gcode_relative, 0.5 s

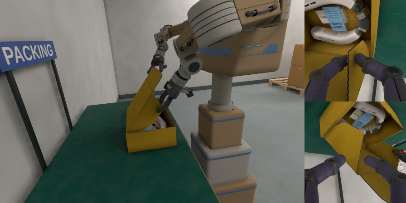R 336 -169 258, 39 59 -71, -66 72 23, 28, tips 0 -23 146, 0 22 146. L 362 139 187, 49 -29 -82, 12 95 -27, 0, tips 0 6 145, 0 -8 146. Base. Camera 466 800 475, -11 -93 -35, -99 14 -8

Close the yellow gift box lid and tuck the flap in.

T1 G91 G1 X-15.1 Y48.8 Z88.9 A-9.0 B-23.6 C34.3 S27.7
T2 G91 G1 X-0.2 Y-0.3 Z0.1
